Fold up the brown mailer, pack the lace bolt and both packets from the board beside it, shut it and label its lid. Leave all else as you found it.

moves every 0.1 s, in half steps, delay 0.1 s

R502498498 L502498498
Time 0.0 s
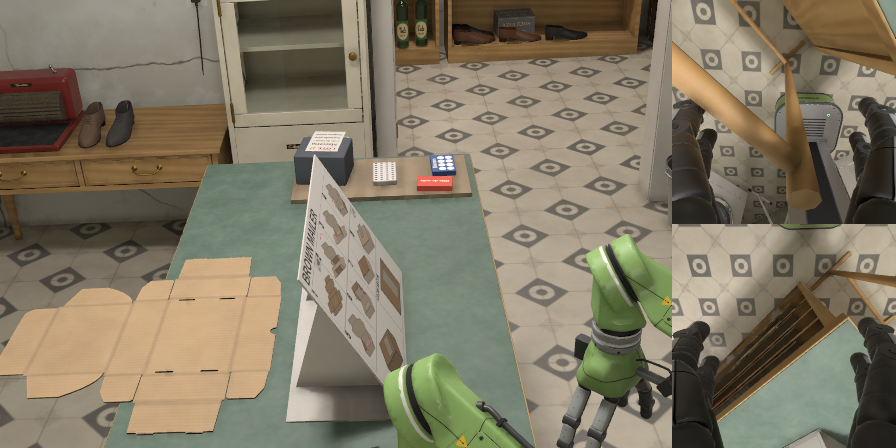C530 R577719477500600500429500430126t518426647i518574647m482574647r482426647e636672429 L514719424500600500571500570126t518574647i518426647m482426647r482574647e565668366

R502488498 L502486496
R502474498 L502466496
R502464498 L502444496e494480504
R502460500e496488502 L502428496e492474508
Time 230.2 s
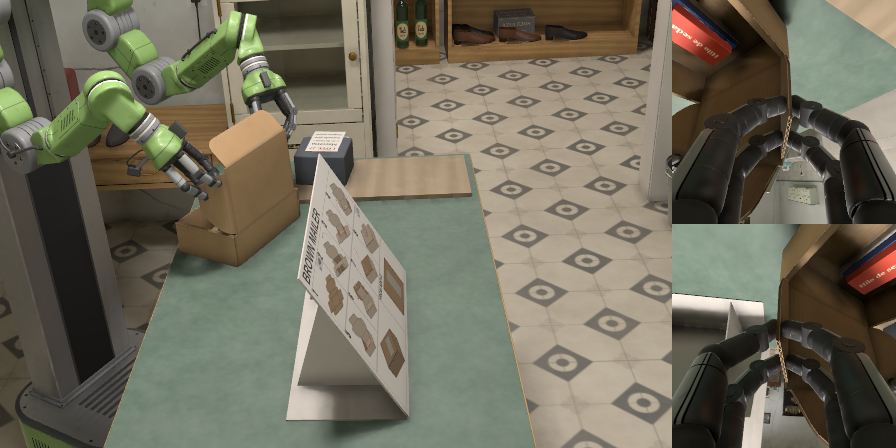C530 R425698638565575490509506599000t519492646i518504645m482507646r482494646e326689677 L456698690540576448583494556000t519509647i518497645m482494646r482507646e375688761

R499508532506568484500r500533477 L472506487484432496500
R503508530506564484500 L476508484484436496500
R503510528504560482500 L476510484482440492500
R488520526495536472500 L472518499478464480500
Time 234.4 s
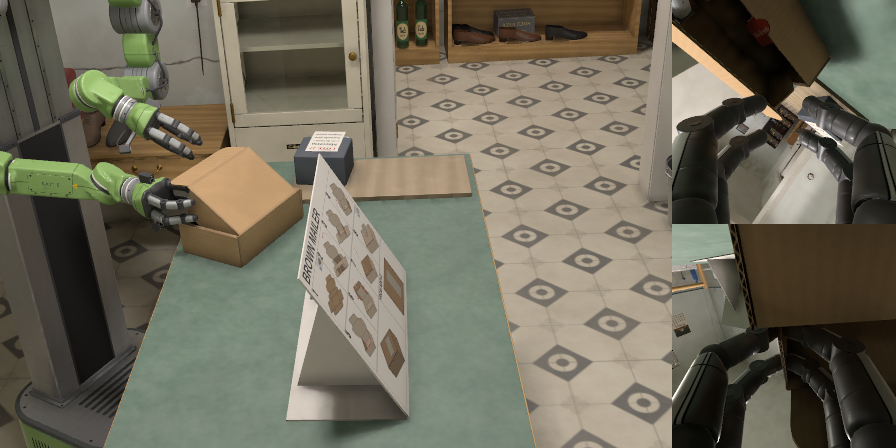C530 R413717651583499445555493583000t519492646i518504645m482507647r482494646e287697685 L405702698581554479479561577030t518523646i518477646m482477646r482523646e365697781

L519454432469472553500e486496376
L543472429469474551500
L559484427467476551500
L567490425465476551500
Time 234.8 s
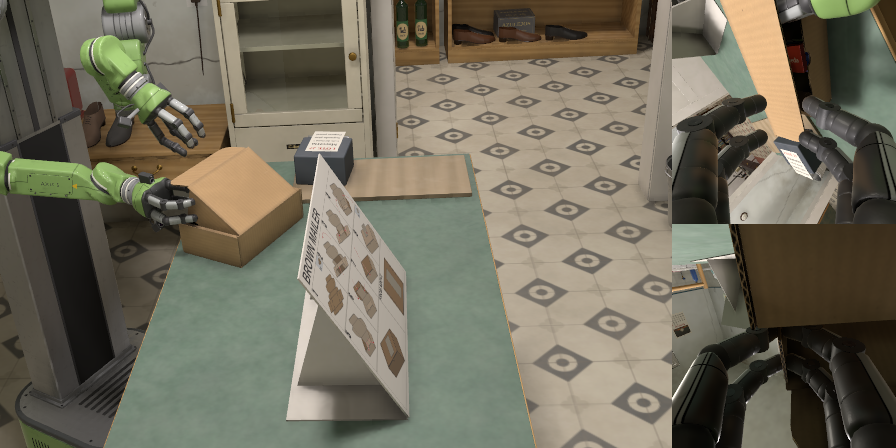C530 R413717650584499445555493583000t519492646i518504645m482507647r482494646e287696685 L412696682560577477442561554030t518523646i518477646m482477646r482523646e365694757

L553500445473482536500
L528518476
L506522496494500500500
L498510502
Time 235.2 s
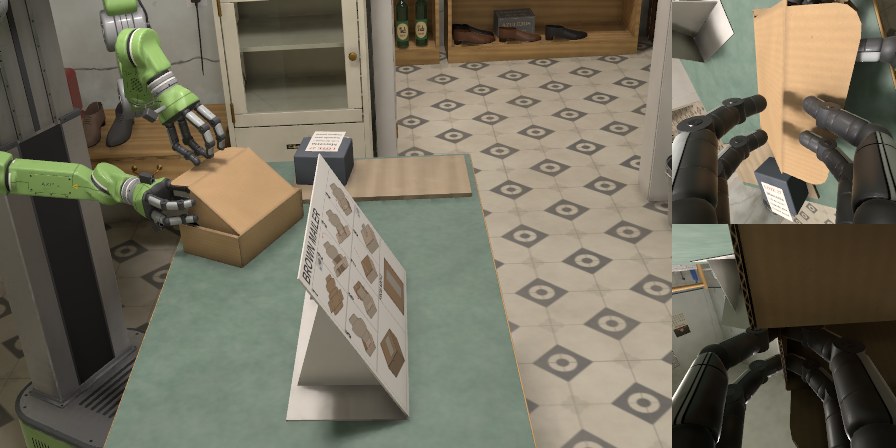C530 R413717650584499445555493583000t519492646i518504645m482507647r482494646e287696685 L420698675549583472429556542030t518523646i518477646m482477646r482523646e369693751

hold
hold
hold
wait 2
L500502502
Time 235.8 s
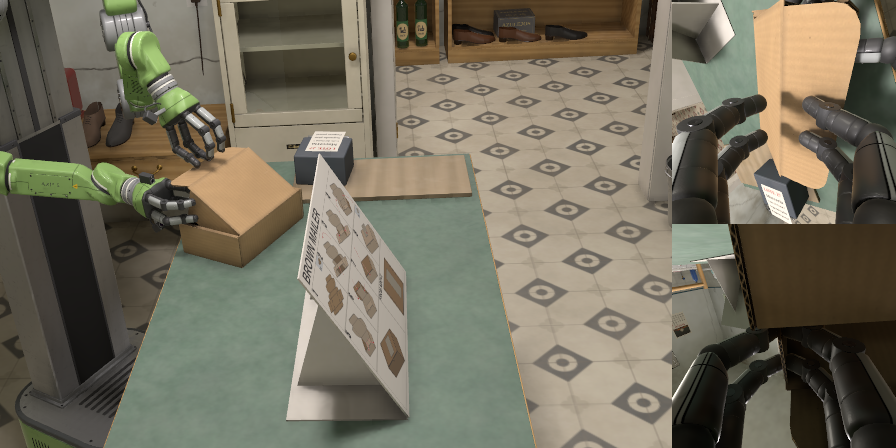C530 R413717650584499445555493583000t519492646i518505645m482507647r482494646e287696685 L420698675549582471429557541030t518523646i518477646m482477646r482523646e369693751

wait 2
Rt500524486i500472482m500466478r500533478 Lt500501500i500499500m500499500r500502500
Rt500512494i500485492m500482491r500517491 Lt500506500i500494500m500494500r500506500
Rt500499500i500499500m500499500r500501500
Ri500501500m500501500r500499500
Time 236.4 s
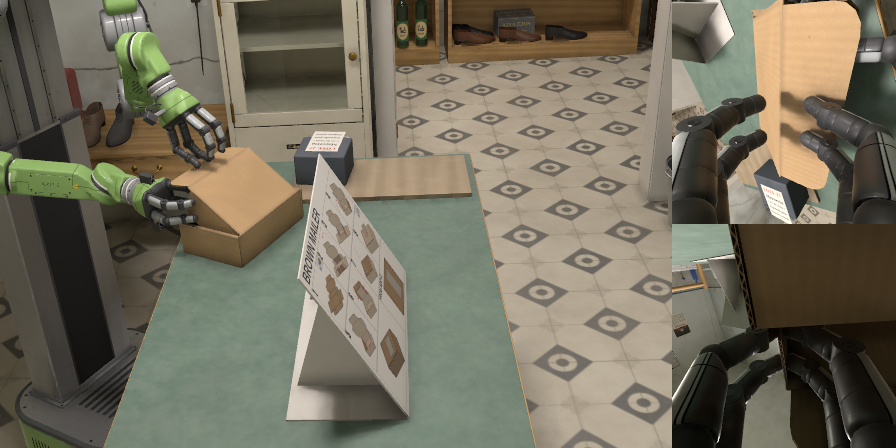C530 R413717650584499445555493583000t519492646i518505645m482507647r482494646e287696685 L420699675549582471429557541037t518527646i518474646m482474646r482526646e369693751

Rt500499500i500501500m500501500r500499500 Lt500501500
Rt500499499i500502499m500501499r500499499 L500500502
Rt500499499i500502499m500502499r500498499
Rt500499499i500502500
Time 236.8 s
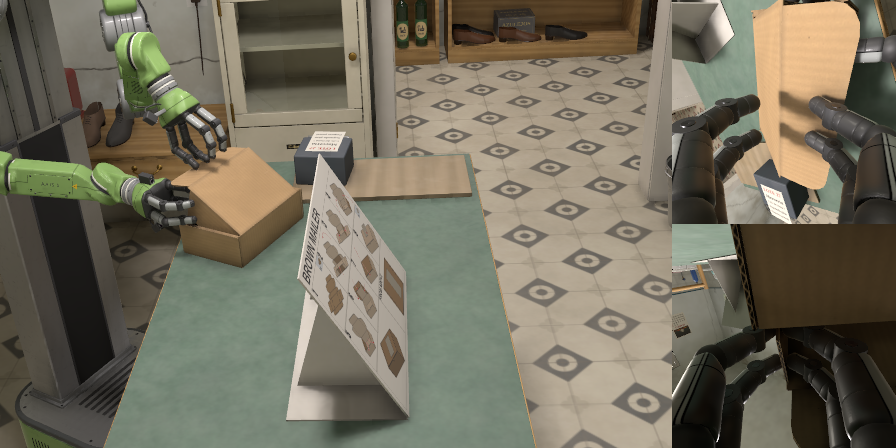C530 R413717650583500445555493583003t519488646i518507645m482510647r482491646e287696685 L420699675549582471429557542042t518529646i518471646m482471646r482529646e369693752

Rm500501500r500499500
R480498514
R453498533
R432494517510506502500
